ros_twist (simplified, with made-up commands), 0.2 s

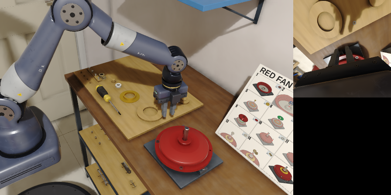R 543 -206 83, 0 0 -100, 98 -20 0, 22. Base. Camera 52 -738 715, 46 63 -62, 82 -57 3

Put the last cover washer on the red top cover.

twist: {linear: {x: 0.203, y: 0.152, z: -0.085}, angular: {x: 0.01, y: 0.01, z: 0.46}}
gripper: {position: 0.022}
cmd_vel: {linear: {x: 0.000, y: 0.000}, angular: {z: 0.00}}
